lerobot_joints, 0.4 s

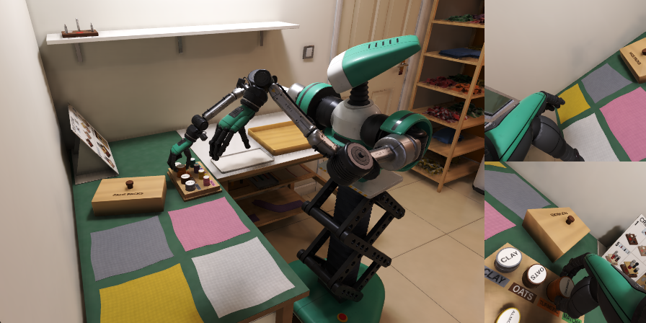R joints -45 110 26 84 95 -27 18, 557 -496 76, 1 0 -100, 100 -10 1, 34, tips 14 22 124, 24 70 125, 6 73 125, -10 43 56, -22 42 51. L joints 97 10 -54 81 48 -107 52, 566 -4 375, 0 1 -100, -100 0 0, 96, tips 15 12 123, 21 -106 124, 4 -106 125, -13 -107 122, -28 -104 102. Torso joints 244. Base. Camera 992 795 815, -45 -76 -47, -86 50 0
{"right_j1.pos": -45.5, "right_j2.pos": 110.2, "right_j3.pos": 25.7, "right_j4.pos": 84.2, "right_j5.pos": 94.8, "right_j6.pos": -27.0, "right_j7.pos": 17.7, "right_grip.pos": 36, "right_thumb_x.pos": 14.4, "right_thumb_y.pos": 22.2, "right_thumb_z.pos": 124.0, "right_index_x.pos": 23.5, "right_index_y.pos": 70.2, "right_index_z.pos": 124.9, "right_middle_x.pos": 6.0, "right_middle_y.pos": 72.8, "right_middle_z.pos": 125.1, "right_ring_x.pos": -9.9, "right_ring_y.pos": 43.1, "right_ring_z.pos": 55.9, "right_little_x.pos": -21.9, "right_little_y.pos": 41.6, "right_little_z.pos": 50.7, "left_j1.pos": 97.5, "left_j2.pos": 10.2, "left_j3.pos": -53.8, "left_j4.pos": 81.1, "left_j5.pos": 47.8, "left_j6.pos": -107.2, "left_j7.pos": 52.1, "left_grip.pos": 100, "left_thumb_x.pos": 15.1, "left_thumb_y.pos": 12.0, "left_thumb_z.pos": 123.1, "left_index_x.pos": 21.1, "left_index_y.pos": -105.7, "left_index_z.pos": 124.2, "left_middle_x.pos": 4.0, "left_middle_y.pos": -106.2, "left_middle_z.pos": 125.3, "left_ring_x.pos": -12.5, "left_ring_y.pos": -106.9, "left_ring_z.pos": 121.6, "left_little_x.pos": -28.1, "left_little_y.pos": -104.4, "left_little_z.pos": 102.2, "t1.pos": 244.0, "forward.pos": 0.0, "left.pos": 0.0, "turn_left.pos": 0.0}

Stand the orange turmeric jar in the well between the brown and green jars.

{"right_j1.pos": -45.9, "right_j2.pos": 110.4, "right_j3.pos": 25.7, "right_j4.pos": 84.0, "right_j5.pos": 94.8, "right_j6.pos": -26.6, "right_j7.pos": 17.8, "right_grip.pos": 20, "right_thumb_x.pos": 16.4, "right_thumb_y.pos": 39.2, "right_thumb_z.pos": 120.0, "right_index_x.pos": 22.6, "right_index_y.pos": 62.6, "right_index_z.pos": 123.1, "right_middle_x.pos": 6.0, "right_middle_y.pos": 61.8, "right_middle_z.pos": 121.1, "right_ring_x.pos": -10.0, "right_ring_y.pos": 43.3, "right_ring_z.pos": 55.8, "right_little_x.pos": -21.2, "right_little_y.pos": 41.8, "right_little_z.pos": 51.3, "left_j1.pos": 97.5, "left_j2.pos": 10.3, "left_j3.pos": -53.8, "left_j4.pos": 81.2, "left_j5.pos": 47.8, "left_j6.pos": -107.2, "left_j7.pos": 52.1, "left_grip.pos": 100, "left_thumb_x.pos": 15.1, "left_thumb_y.pos": 12.0, "left_thumb_z.pos": 123.1, "left_index_x.pos": 21.1, "left_index_y.pos": -105.7, "left_index_z.pos": 124.2, "left_middle_x.pos": 4.0, "left_middle_y.pos": -106.2, "left_middle_z.pos": 125.3, "left_ring_x.pos": -12.5, "left_ring_y.pos": -106.9, "left_ring_z.pos": 121.6, "left_little_x.pos": -28.1, "left_little_y.pos": -104.4, "left_little_z.pos": 102.2, "t1.pos": 244.0, "forward.pos": 0.1, "left.pos": 0.0, "turn_left.pos": 0.0}
